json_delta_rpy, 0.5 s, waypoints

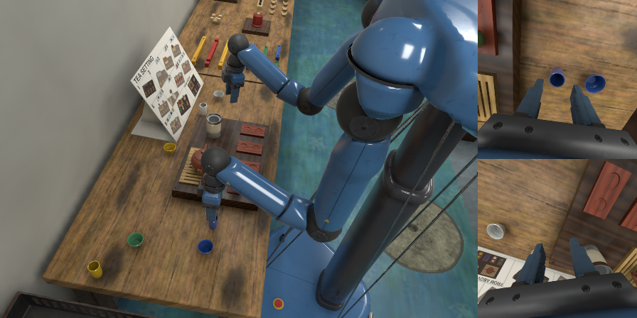R 511 -301 152, 5 0 -100, -66 75 -4, 43. L 379 195 98, 0 0 -100, -19 98 0, 46. Base. Camera 161 761 985, 18 -66 -73, -94 -34 8

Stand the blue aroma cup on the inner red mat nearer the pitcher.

{"right": {"position": {"x": 0.0, "y": 0.2, "z": -0.2}, "rotation": {"roll": -0.2, "pitch": -0.1, "yaw": 0.0}}, "left": {"position": {"x": 0.1, "y": -0.8, "z": -58.4}}, "base": {"forward": 0.0, "left": 0.1, "turn_left": 0.0}}
